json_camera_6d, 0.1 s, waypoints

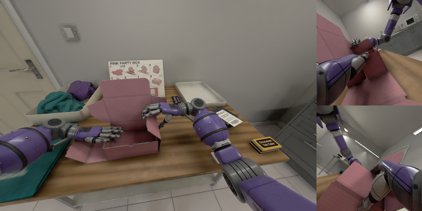R -30 75 488, -75 59 28, -64 -56 -53, 91, tips 15 -10 124, 21 95 126, 4 98 125, -12 99 121. L -243 194 503, 51 74 44, -85 52 11, 26, tips 52 -105 74, 26 -139 103, 5 -153 102, -18 -145 97. Base. Camera 463, 0 -81 -59
{"right": {"position": [-0.030, 0.075, 0.488], "rotation": [0.157, 0.579, -0.800, -0.638, -0.559, -0.529], "gripper": 0.091, "thumb": [0.015, -0.010, 0.124], "index": [0.021, 0.095, 0.126], "middle": [0.004, 0.098, 0.125], "ring": [-0.012, 0.099, 0.121]}, "left": {"position": [-0.243, 0.194, 0.503], "rotation": [0.150, 0.432, -0.889, -0.850, 0.516, 0.107], "gripper": 0.026, "thumb": [0.052, -0.105, 0.074], "index": [0.026, -0.139, 0.103], "middle": [0.005, -0.153, 0.102], "ring": [-0.018, -0.145, 0.097]}, "base": [0.000, 0.000, 0.000]}

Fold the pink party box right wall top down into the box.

{"right": {"position": [-0.030, 0.078, 0.492], "rotation": [0.157, 0.578, -0.801, -0.649, -0.550, -0.525], "gripper": 0.073, "thumb": [0.015, -0.007, 0.125], "index": [0.021, 0.098, 0.126], "middle": [0.004, 0.082, 0.125], "ring": [-0.012, 0.097, 0.121]}, "left": {"position": [-0.244, 0.208, 0.509], "rotation": [0.155, 0.405, -0.901, -0.860, 0.504, 0.078], "gripper": 0.029, "thumb": [0.052, -0.103, 0.077], "index": [0.027, -0.144, 0.097], "middle": [0.004, -0.153, 0.102], "ring": [-0.020, -0.138, 0.104]}, "base": [0.000, 0.000, 0.000]}
